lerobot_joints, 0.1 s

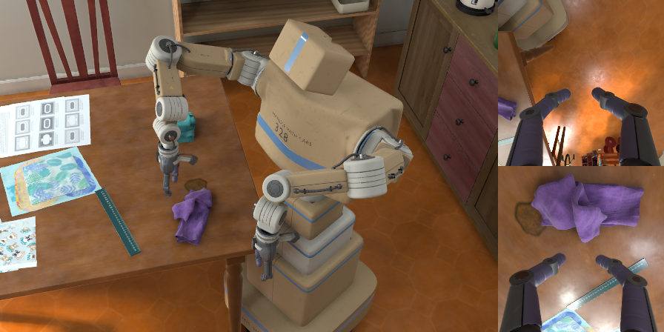R joints 118 30 -116 103 -71 17 127, 412 -240 886, 3 1 -100, 81 58 3, 43, tips 0 -31 146, 0 29 147. L joints 130 18 -127 94 -61 29 44, 449 205 936, 7 -3 -100, 49 87 1, 30, tips 0 24 146, 0 -23 147. Torso joints 419. Base. Camera 1100 829 2265, -48 -50 -72, -73 69 1
{"right_j1.pos": 118.4, "right_j2.pos": 29.6, "right_j3.pos": -115.7, "right_j4.pos": 103.5, "right_j5.pos": -71.5, "right_j6.pos": 16.8, "right_j7.pos": 126.6, "right_grip.pos": 34, "right_thumb_x.pos": 0.0, "right_thumb_y.pos": -30.5, "right_thumb_z.pos": 146.1, "right_index_x.pos": 0.0, "right_index_y.pos": 29.4, "right_index_z.pos": 146.7, "left_j1.pos": 129.8, "left_j2.pos": 18.5, "left_j3.pos": -126.9, "left_j4.pos": 94.3, "left_j5.pos": -60.6, "left_j6.pos": 29.3, "left_j7.pos": 44.5, "left_grip.pos": 24, "left_thumb_x.pos": 0.0, "left_thumb_y.pos": 23.9, "left_thumb_z.pos": 146.1, "left_index_x.pos": 0.0, "left_index_y.pos": -22.9, "left_index_z.pos": 146.7, "t1.pos": 419.1, "forward.pos": 0.0, "left.pos": 0.0, "turn_left.pos": 0.0}

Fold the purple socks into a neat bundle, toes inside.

{"right_j1.pos": 120.1, "right_j2.pos": 37.7, "right_j3.pos": -115.0, "right_j4.pos": 115.5, "right_j5.pos": -70.9, "right_j6.pos": 16.7, "right_j7.pos": 119.7, "right_grip.pos": 33, "right_thumb_x.pos": 0.0, "right_thumb_y.pos": -29.9, "right_thumb_z.pos": 146.2, "right_index_x.pos": 0.0, "right_index_y.pos": 29.4, "right_index_z.pos": 146.6, "left_j1.pos": 129.8, "left_j2.pos": 18.5, "left_j3.pos": -126.8, "left_j4.pos": 94.4, "left_j5.pos": -60.6, "left_j6.pos": 29.2, "left_j7.pos": 44.6, "left_grip.pos": 24, "left_thumb_x.pos": 0.0, "left_thumb_y.pos": 24.0, "left_thumb_z.pos": 146.0, "left_index_x.pos": 0.0, "left_index_y.pos": -23.9, "left_index_z.pos": 147.0, "t1.pos": 419.2, "forward.pos": 0.0, "left.pos": 0.0, "turn_left.pos": 0.0}
